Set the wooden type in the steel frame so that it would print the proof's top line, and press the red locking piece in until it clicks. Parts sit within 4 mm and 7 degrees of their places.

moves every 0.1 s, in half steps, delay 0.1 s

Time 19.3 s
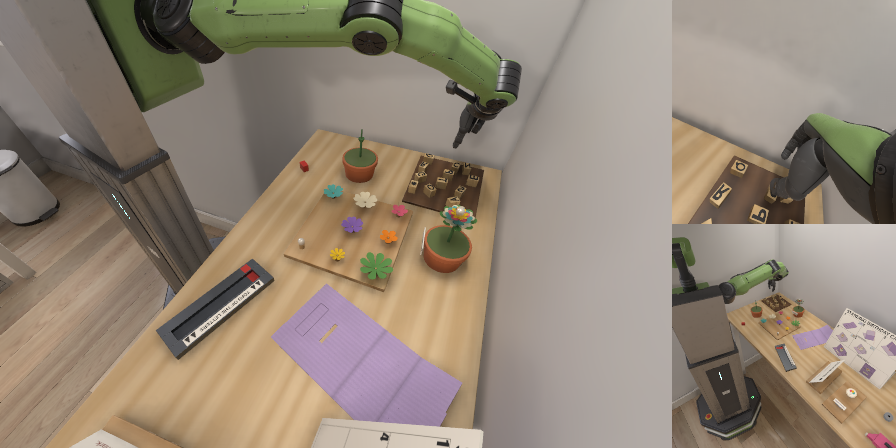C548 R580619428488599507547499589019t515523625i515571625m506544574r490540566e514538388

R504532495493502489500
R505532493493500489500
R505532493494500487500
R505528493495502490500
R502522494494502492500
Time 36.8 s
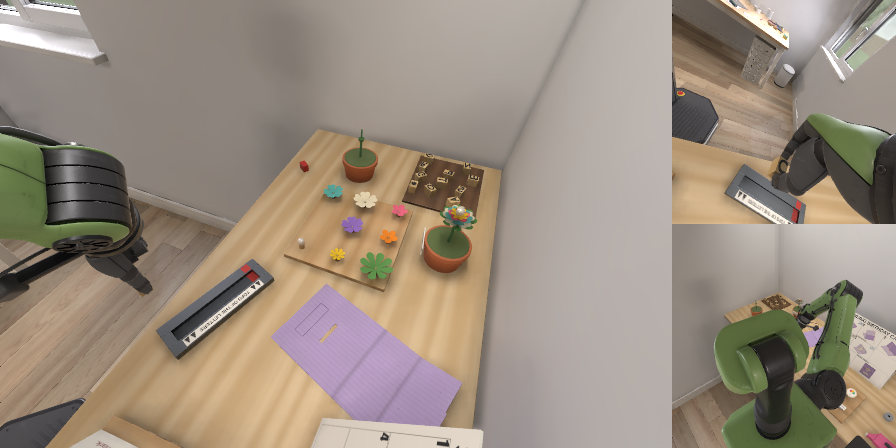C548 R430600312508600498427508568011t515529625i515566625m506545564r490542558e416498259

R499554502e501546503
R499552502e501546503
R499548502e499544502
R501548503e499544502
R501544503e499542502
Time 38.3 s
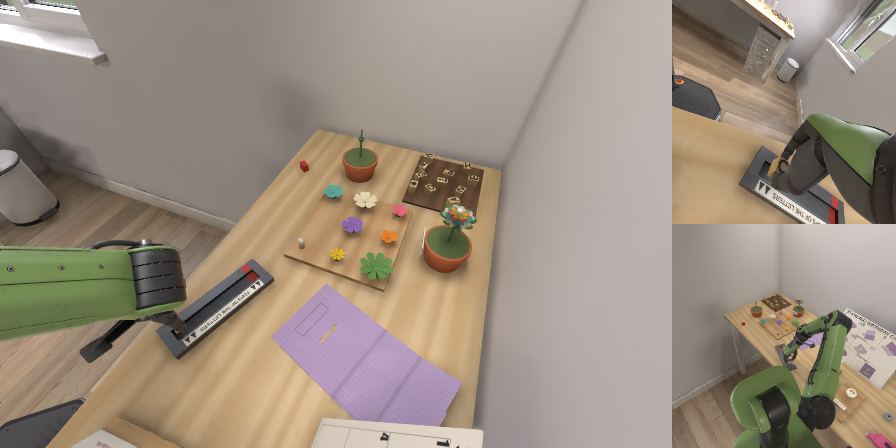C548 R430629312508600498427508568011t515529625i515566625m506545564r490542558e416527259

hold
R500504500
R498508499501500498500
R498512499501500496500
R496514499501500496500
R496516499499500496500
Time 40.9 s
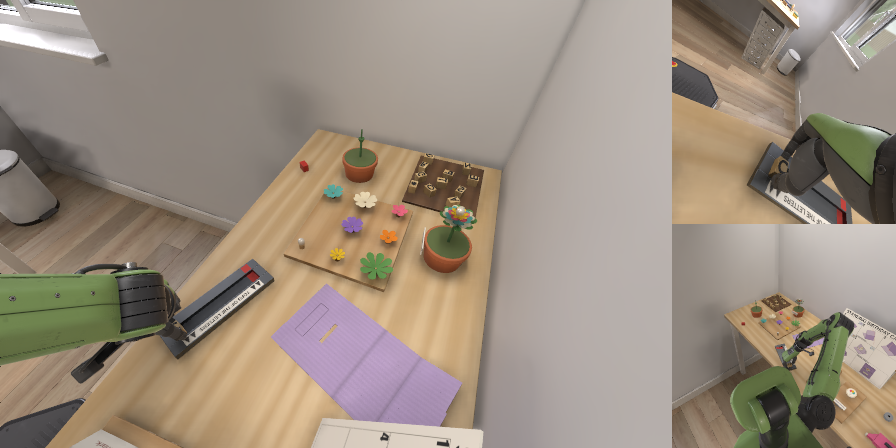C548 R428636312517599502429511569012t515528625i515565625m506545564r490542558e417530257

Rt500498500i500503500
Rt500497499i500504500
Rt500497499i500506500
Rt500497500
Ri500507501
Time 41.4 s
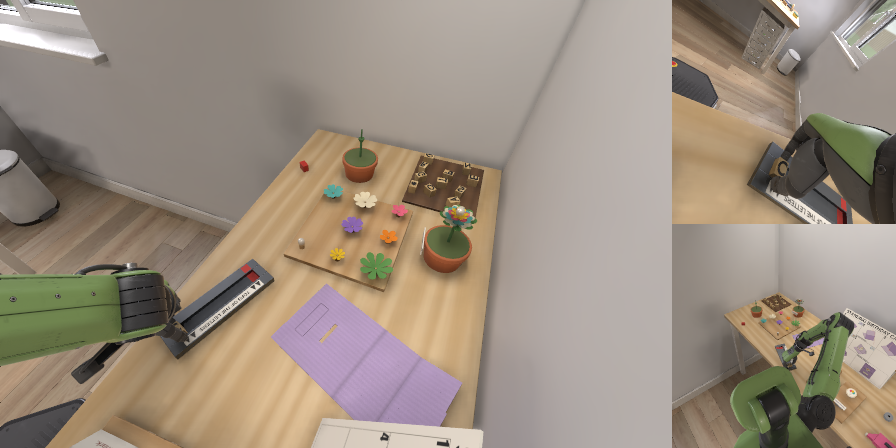C548 R428636312517599502429511569016t515525624i515566624m506545564r490542558e417530257

hold
Ri500507502
hold
Ri500508502
Ri500509501
hold
R498494499i500509501e499490502
R498478499i499509501e499474502
R500462500t500499500i499501500m500499502r500499502e500462500
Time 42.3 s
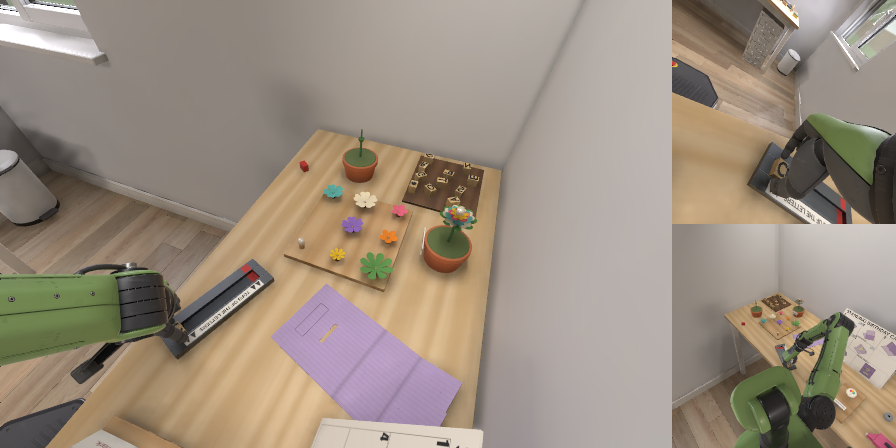C548 R428635311517599502429511569023t515523625i515576626m506545564r490542558e417527257

R499448497i499495500m500499505r500499505e501456498
R499444497t500500499i500494500m500499507r500499505e499454497
R499448497m500500506r500499505e501454498
R501454498m500500505e500456500
R499460497m500500502r500500503e499458502
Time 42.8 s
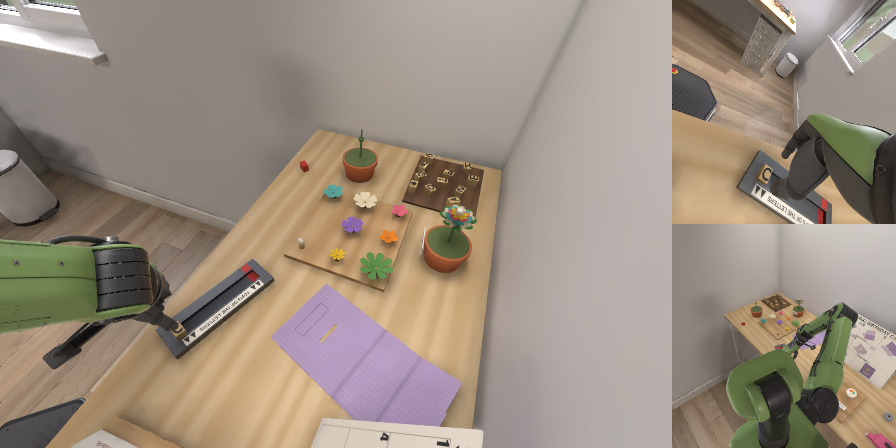C548 R428622312516599502428510569020t515523624i515572626m506543571r490540564e417515257

R499474497m500500502e501468503
Rr500500501
hold
hold
R499498502
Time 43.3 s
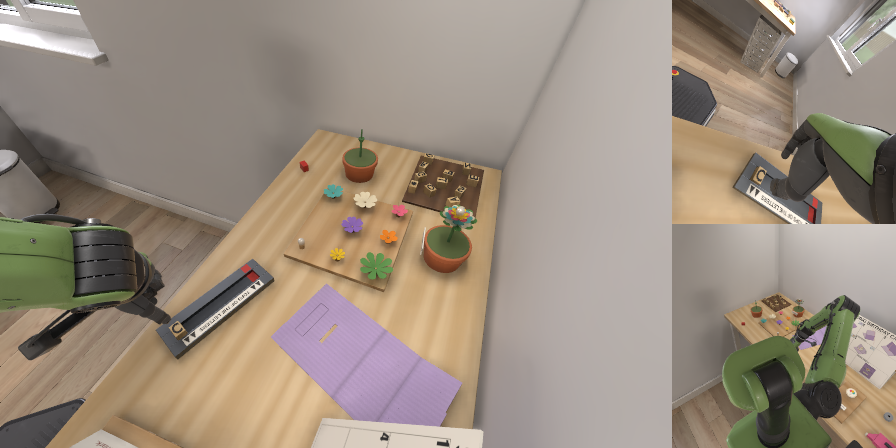C548 R428618311517599502429511569020t515523624i515572626m506543574r490540566e417511257

hold
R499496502
R501492503
R503488503501500503500
R504482508
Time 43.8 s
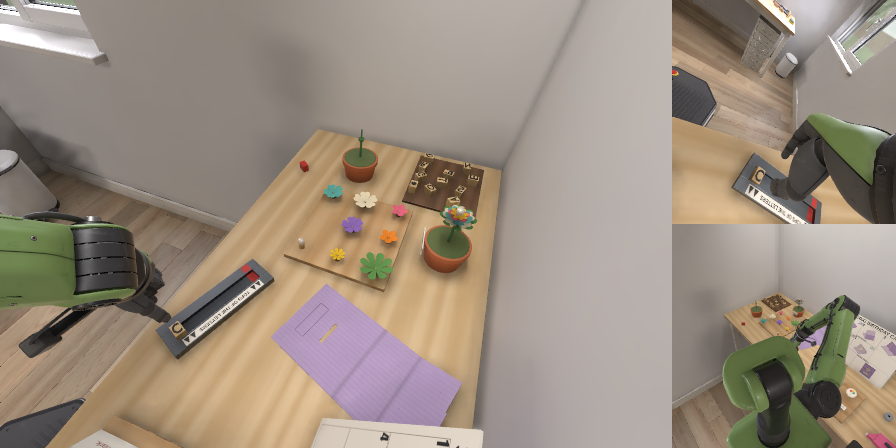C548 R428617312517599502429511569020t515523624i515572626m506543574r490540566e417510257

R503478510501500503500
R505476510501500503500
R503476510501498504500
R503472510
R503474510501500503500
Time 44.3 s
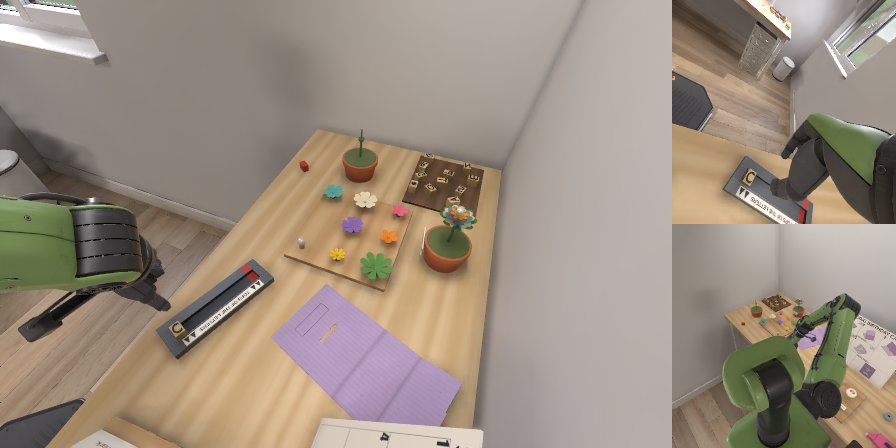C548 R429611314514599503428508569020t515523624i515572626m506543574r490540566e416508257

R504478508501500504500
R502482507
R502486507
R501490503
hold
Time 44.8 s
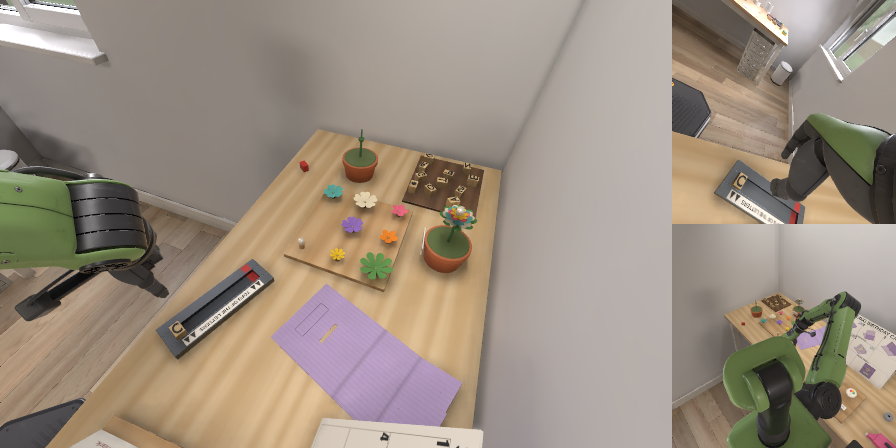C548 R430605316511599503427506568020t515523624i515572626m506543574r490540566e415506258

hold
R500500500
hold
hold
hold
B500500494
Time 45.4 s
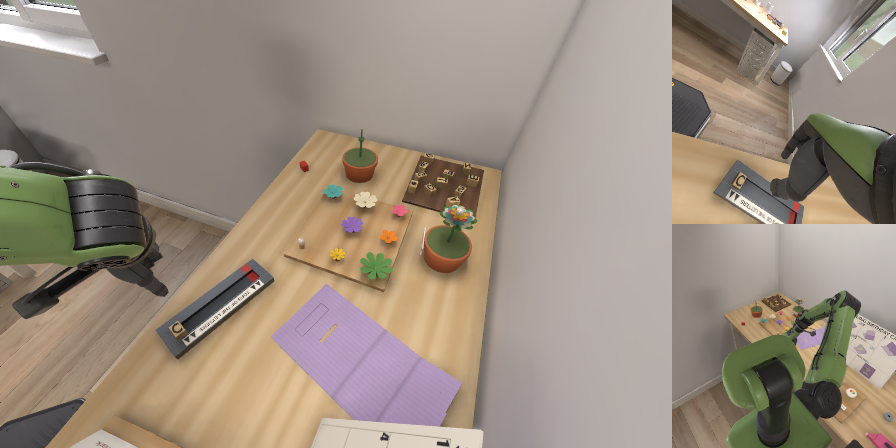C548 R430605316511599503427506569020t515523624i515572626m506543574r490540566e415505257

B500500486
B500500482
B500500489
B504500497
B510500501
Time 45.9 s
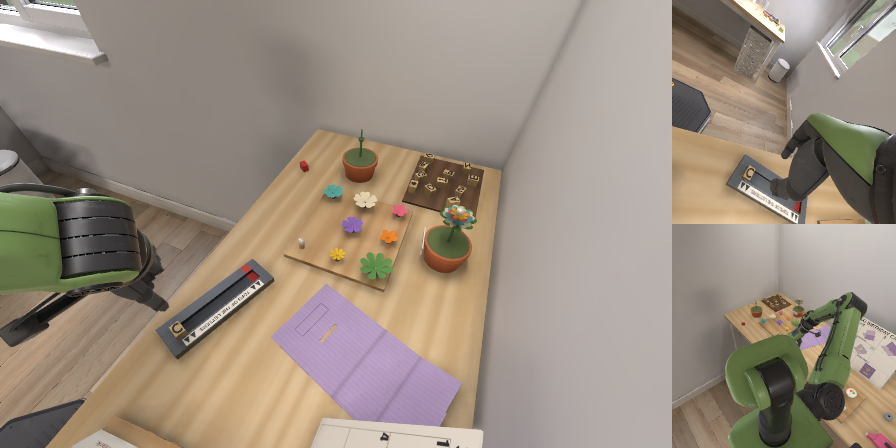C548 R432605310511599503430506571020t515523624i515572626m506543574r490540566e416505253

B517500501
B524500502
B531500502
B538500502
B544500502
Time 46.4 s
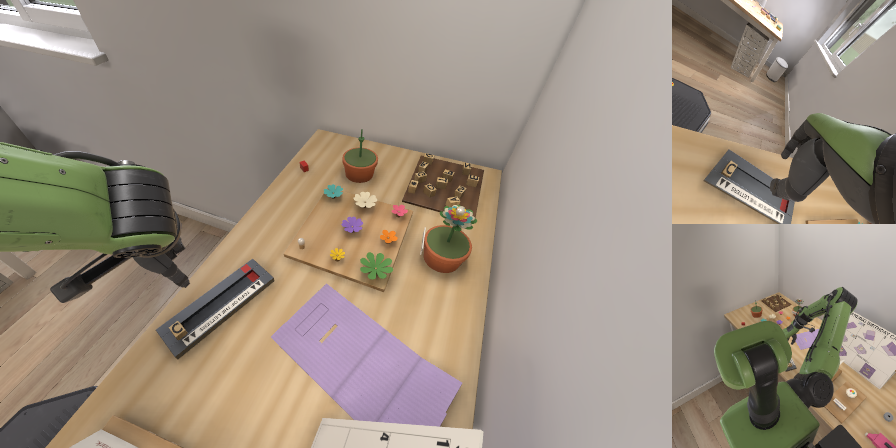C548 R439605324511599503430506571020t515523624i515572626m506543574r490540566e423505266

B549500502
B554500503
B558500503
B562500503
B566500502
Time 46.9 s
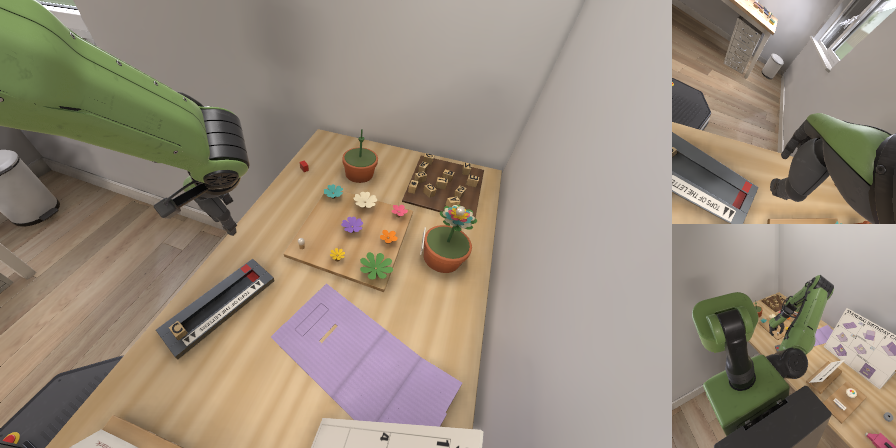C548 R451605349511599503429506570020t515523624i515572626m506543574r490540566e433505287

B569500503
B570500503
B571500503
B572500503
B572500503
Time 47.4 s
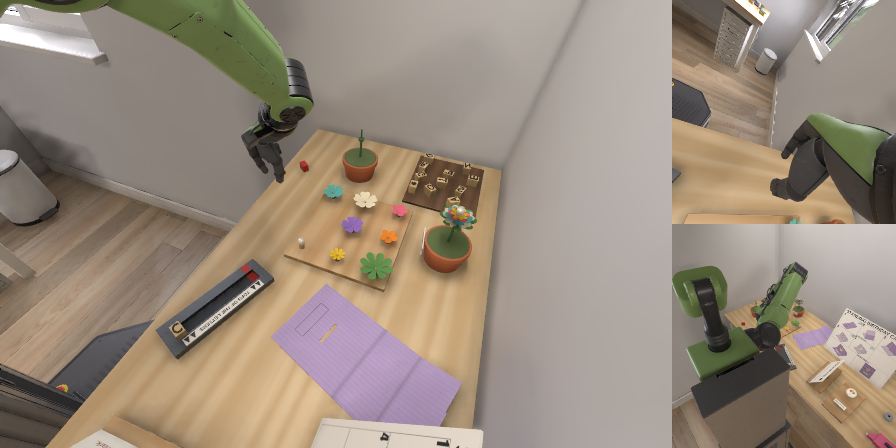C548 R468605384511599503429506570020t515523624i515572626m506543574r490540566e451505322

B571501503
B569501503
B567500502
B564500500
B560500502
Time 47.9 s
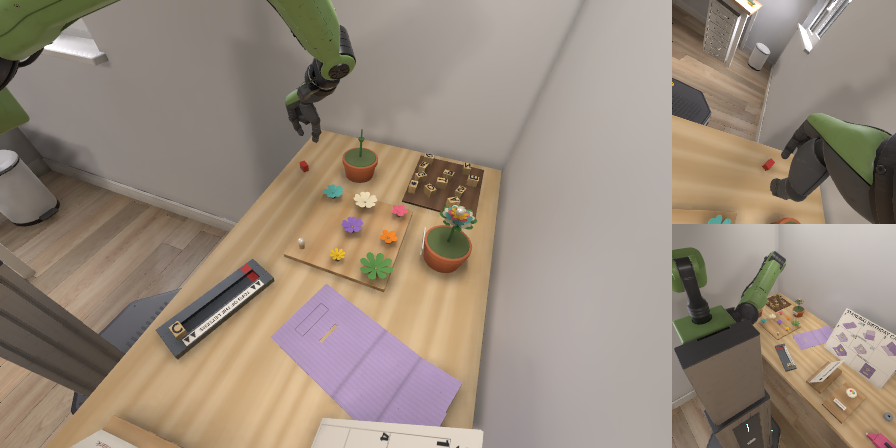C548 R486605422511599503428506569020t515523624i515572626m506543574r490540566e471505364

B556500503
B551500502
B545500502
B539500502
B533500502
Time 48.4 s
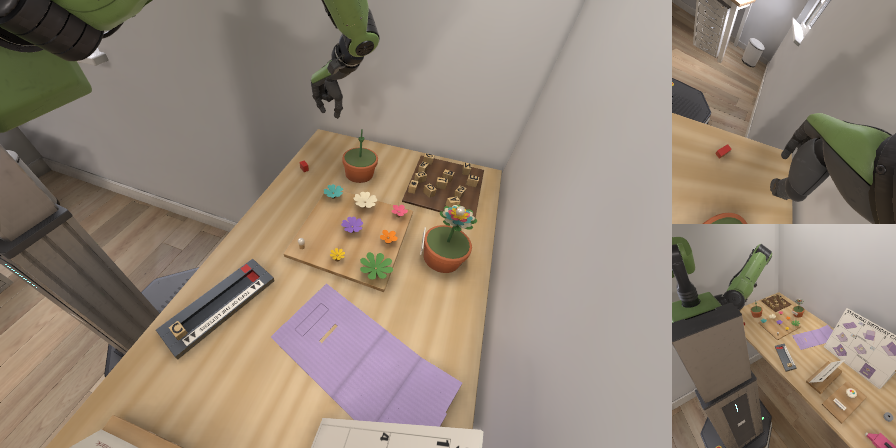C548 R498605447511599503427506568020t515523624i515572626m506543574r490540566e483505389

B527500501
B520500500
B513500500
hold
hold
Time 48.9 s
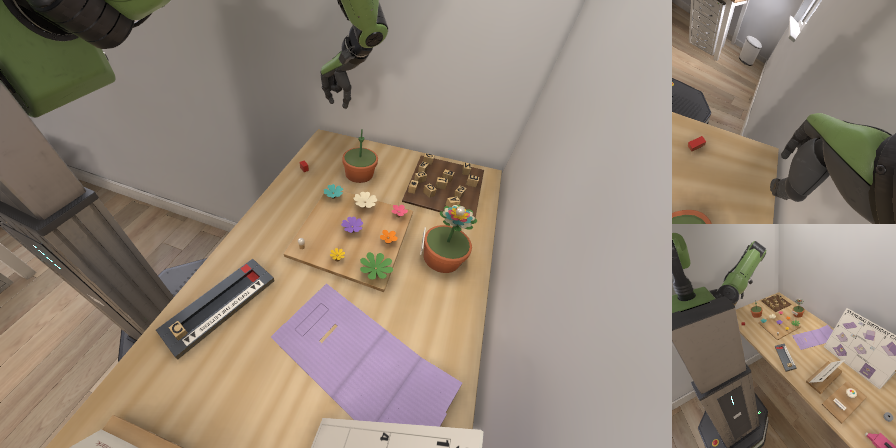C548 R502605457511599503427506568020t515523624i515572626m506543574r490540566e488505398

hold
hold
hold
R515502501503506497500
R530502498506514496500
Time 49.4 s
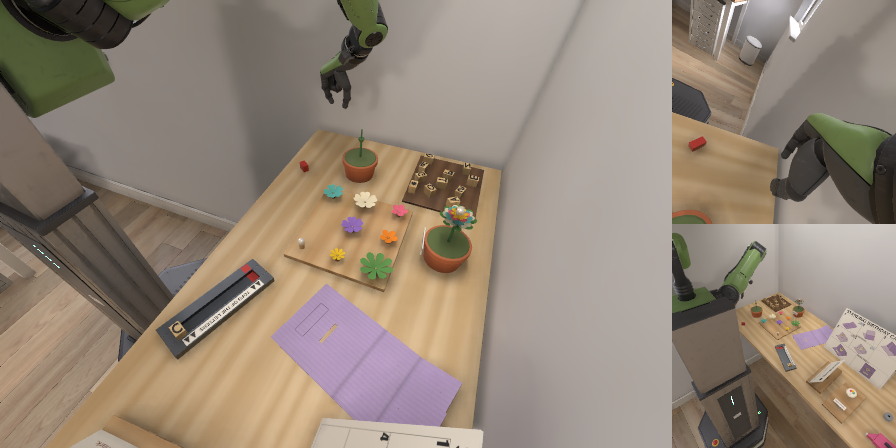C548 R503605456512599504428506569020t515523624i515572626m506543574r490540566e488506397

R548504491511524493500
R560506487513530492500
R570508482513534492500
R576506478513536492500
R575508473516536491500
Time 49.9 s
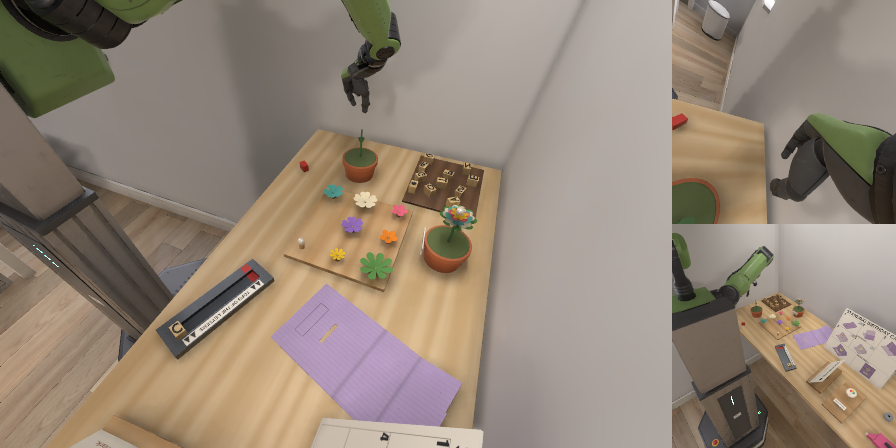C548 R517606453520598510448502585020t515523624i515572626m506543574r490540566e489510388

R573508468516538491500
R573506468513538492500
R573502468514538490500
R571500468514538490500
R569498467514538490500
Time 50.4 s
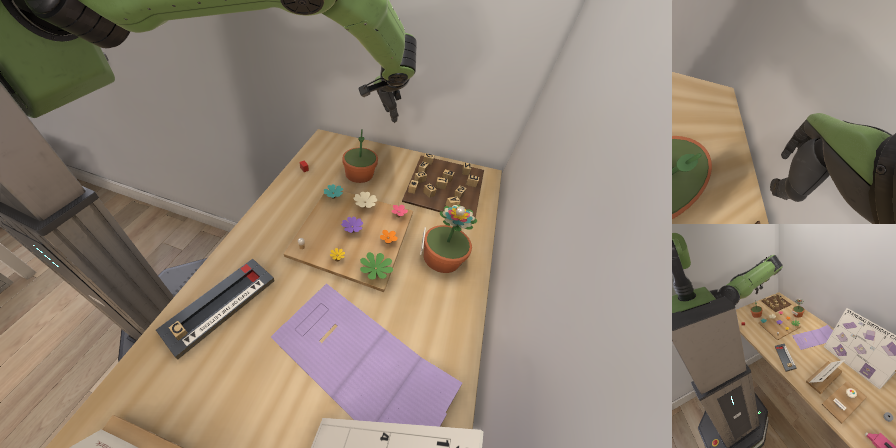C548 R540608443533593514484491598020t515523624i515572626m506543574r490540566e489522371

R568492469517538489500
R568486469517538489500
R568482471517538489500
R566478470519540488500
R565474472519542488500
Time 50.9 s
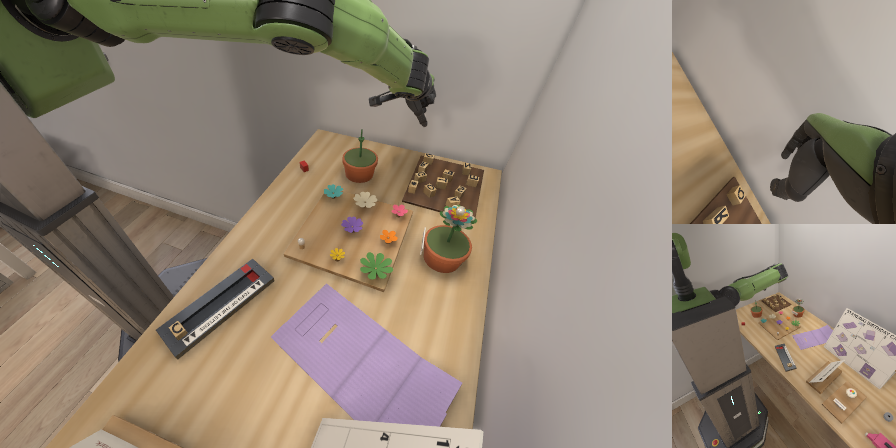C548 R557604435546588514515477596020t515523624i515572626m506543574r490540566e488528363

R562472469519542490500
R560470468520542490500
R557468469523542489500
R554466468522542491500
R550466467522544491500
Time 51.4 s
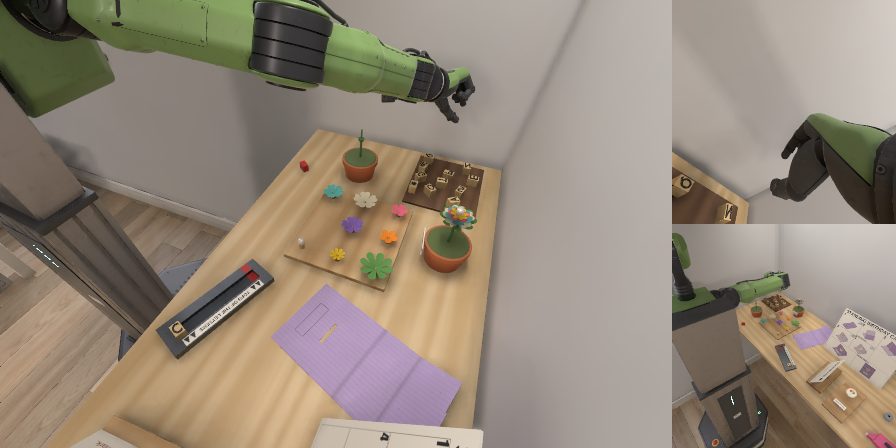C548 R576595425560580509550455574020t515523624i515572626m506543574r490540566e485539357

R544466467524544493500
R540466465523544495500
R534468463525544496500
R529474466527544497500
R523480464526544499500
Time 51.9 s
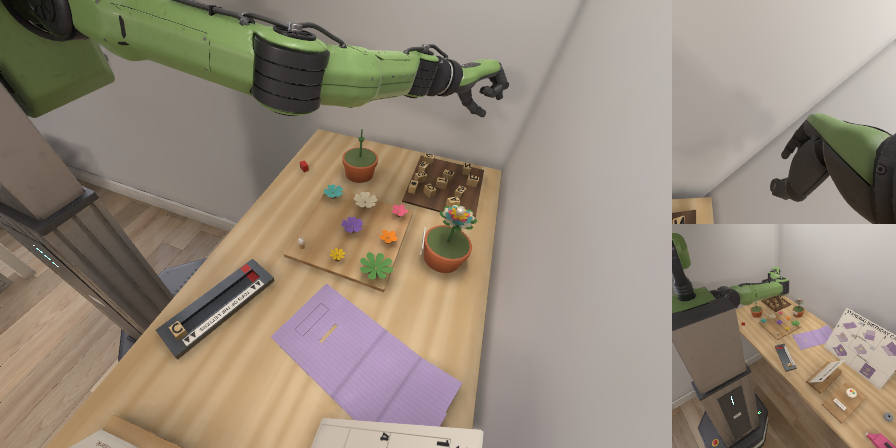C548 R585587416565576501570440540020t515523624i515572626m506543574r490540566e484545357

R521486465525544502500
R516494465524544504500
R509500467525542507500
R503506467525542509500
R499514468522540510500
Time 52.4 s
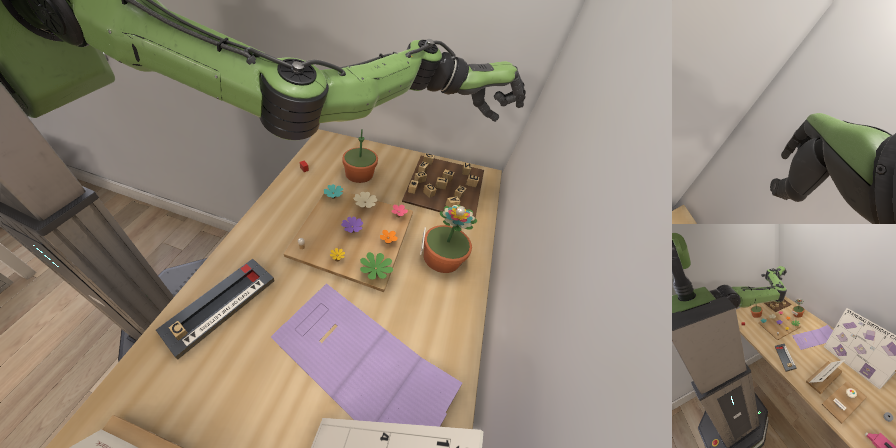C548 R590586406559580494579440489020t515523624i515572626m506543574r490540566e484559364

R493524472521540514500
R490530475520538516500
R485540478519538517500
R479546480519536519500
R476552485516534521500
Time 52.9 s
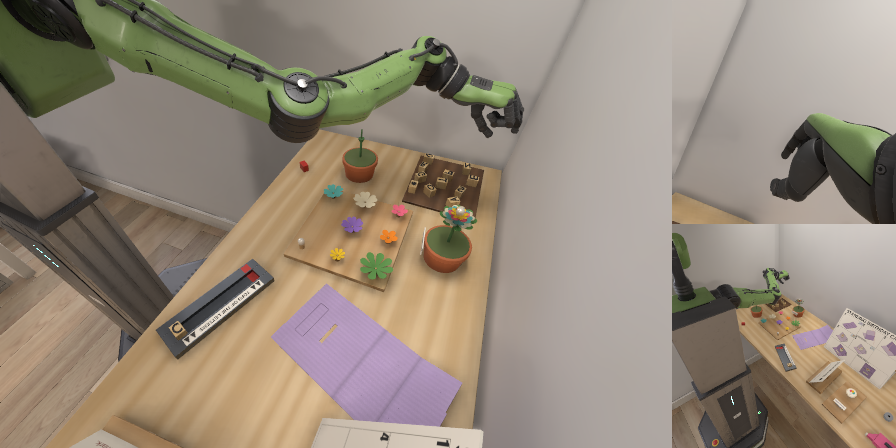C548 R586596399543590491576458450020t515523624i515572626m506543574r490540566e484566374

R472558488514534522500
R465564490513534524500
R460570494512534526500
R455572501510532525500
R449570505510530527500
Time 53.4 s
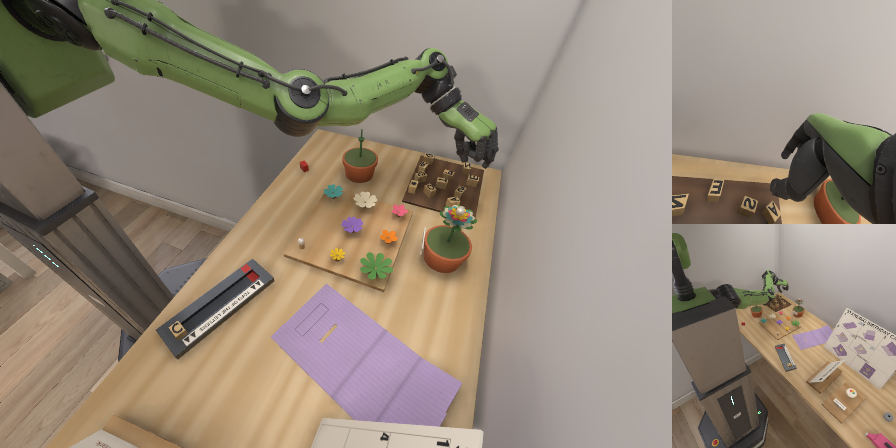C548 R575615397520598493563482424020t515523624i515572626m506543574r490540566e483571385

R445564510507528528500
R446558515506524525500
R454546516503518520500
R463532515503514516500
R478516509502508511500
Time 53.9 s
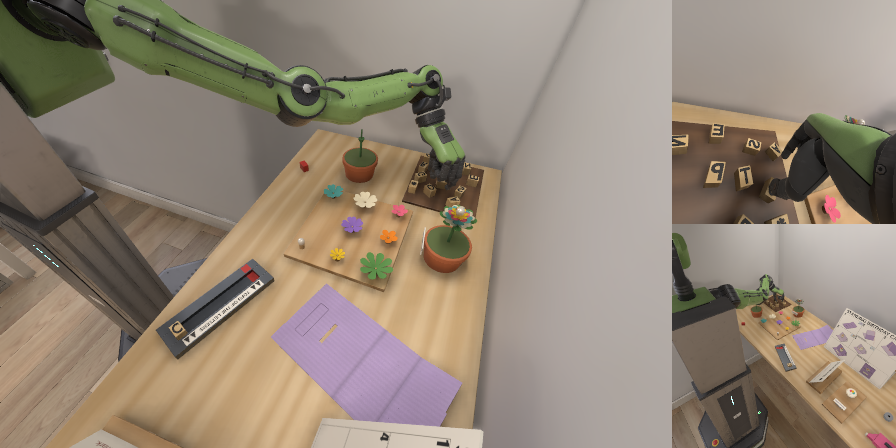C548 R562629401498600497548498412020t515523624i515572626m506543574r490540566e482572396

R488508504
R496502501499502502500
hold
R500498500500500500500
hold
R500500500
R499506504500498500500
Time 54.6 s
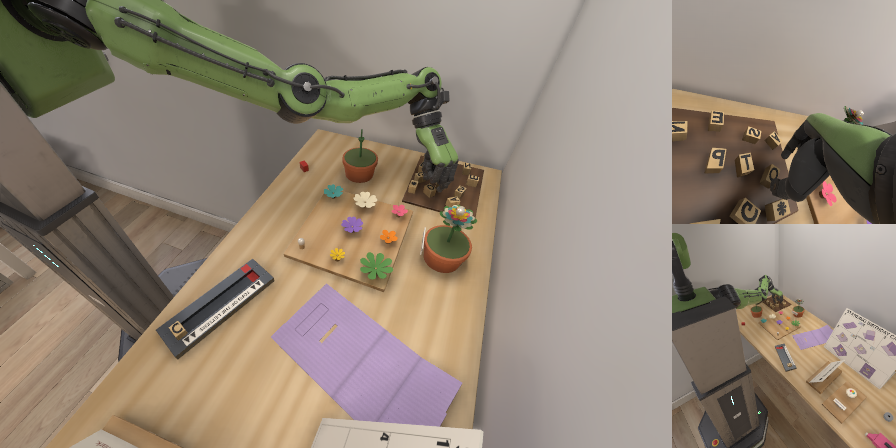C548 R560630402495600497547500411020t515523624i515572626m506543574r490540566e482572397

R495512507500496500500
R496518505500496500500
R497522501
R498520499
R500512500501500498500
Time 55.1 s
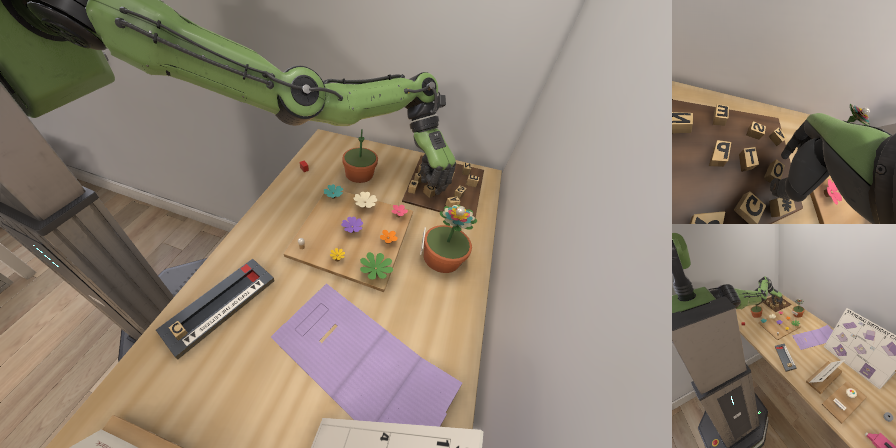C548 R559635403495600497549500413020t515523624i515572626m506543574r490540566e481574397

R502506501
hold
hold
hold
Rt500504500i500493499
hold
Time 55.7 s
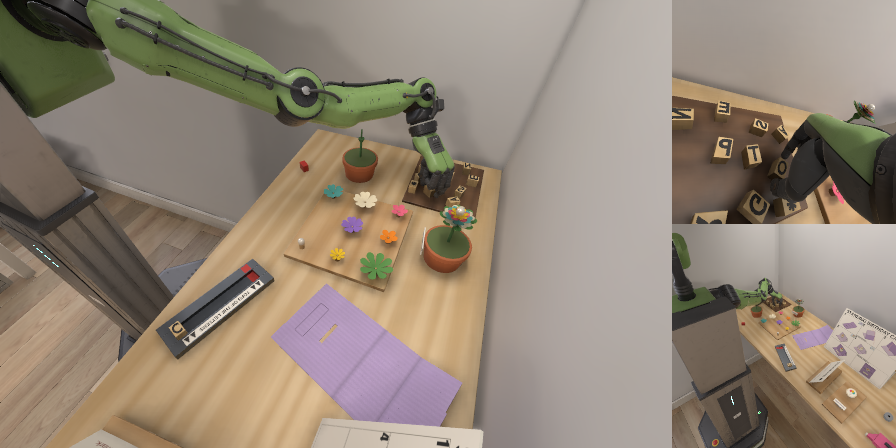C548 R560636403496600498549500413020t515523624i515571626m506543574r490540566e481574397

Ri500493500
Rt500503500i500495500
Ri500499500
Ri500496499
Rt500506499i501493498m500500497r500500497
hold
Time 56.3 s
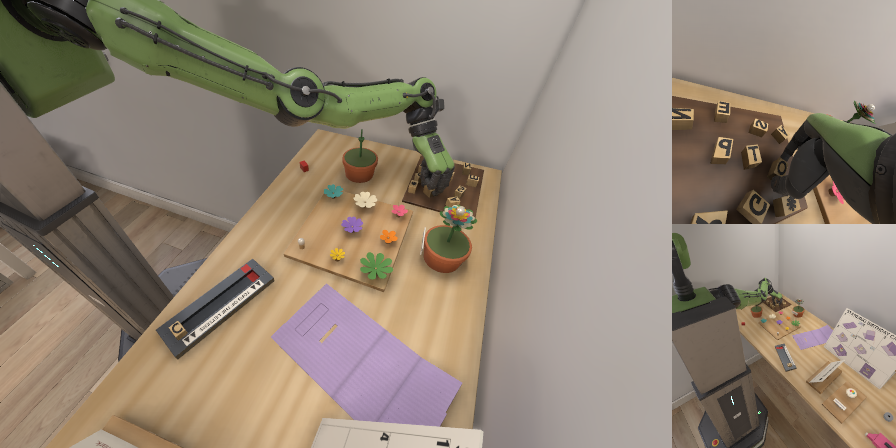C548 R560636403496600498549500413013t515526624i515565626m506543574r490540566e481574397

Rt501508498i501492498m500500497r500500497
Rm500500497r500500497
Rm500500497
Rm500500497r500500497
hold
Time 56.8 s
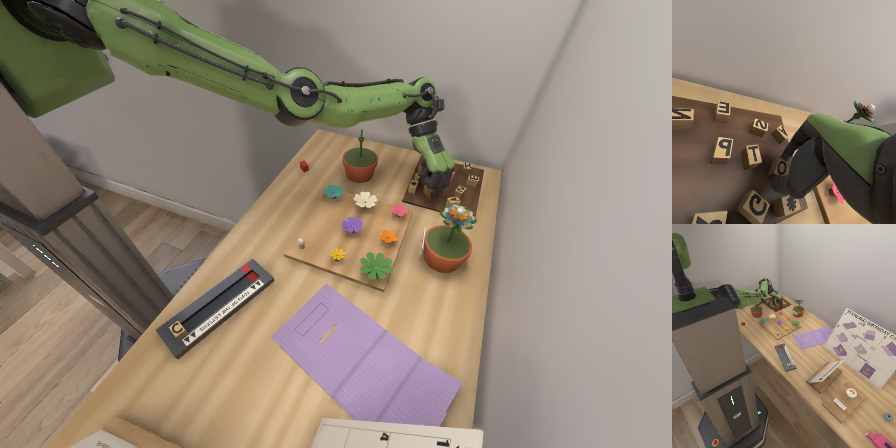C548 R560636403496600498549500413012t515527624i515564625m507544569r490540561e481574397

R500496500m500500497r500501497
R500486500e500486500
R500470500e500470500
R497456501m500501498r500501499e500460500
R497448501e500454500
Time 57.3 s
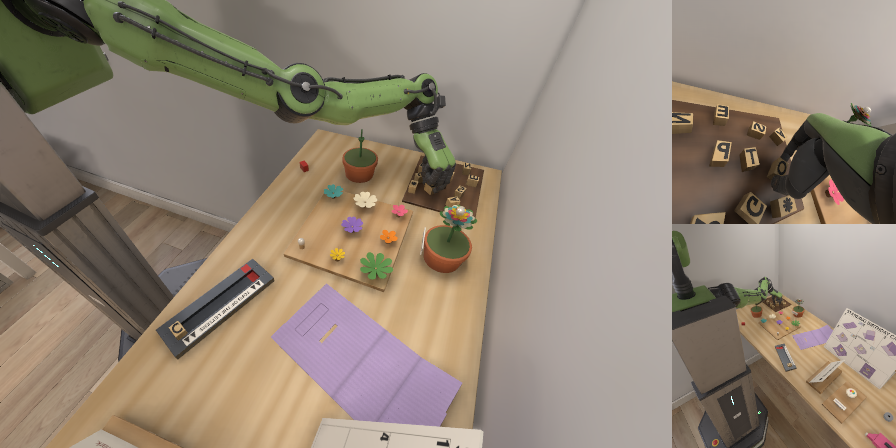C548 R560631403496600498549500413012t515527624i515564625m507544565r490542558e481569397

R498446499e502454501
R500450500e502454501
R500456500e500456500
R498456499e500456500
R498456499e500456500
